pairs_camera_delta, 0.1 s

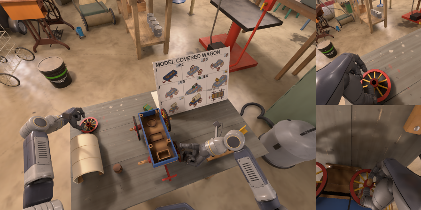R 83 202 675, -99 -2 12, 7 77 64, 10, tips 18 28 107, 18 61 108, 7 45 62, -10 43 56, -22 42 51. L -366 83 777, 39 47 79, 20 80 -57, 20, tips 16 -22 106, 17 -71 108, 6 -44 74, -10 -41 66, -21 -39 60. Base. Camera 731, 2 -58 -81

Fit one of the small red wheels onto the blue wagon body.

R: position x=-4 y=+1 z=-1 grip=-10 thumb thumb_x=-1 thumb_y=+2 thumb_z=-2 index index_x=+1 index_y=-7 index_z=-4 middle middle_x=+0 middle_y=-1 middle_z=+1 ring ring_x=+0 ring_y=+0 ring_z=+0 little little_x=+1 little_y=-1 little_z=+1 | L: position x=+0 y=+0 z=+0 grip=+1 thumb thumb_x=+0 thumb_y=+0 thumb_z=+0 index index_x=+0 index_y=+1 index_z=+1 middle middle_x=+0 middle_y=+0 middle_z=+0 ring ring_x=+0 ring_y=+0 ring_z=+0 little little_x=+0 little_y=+1 little_z=-1 | base forward=+0 left=+0 turn_left=+0.0
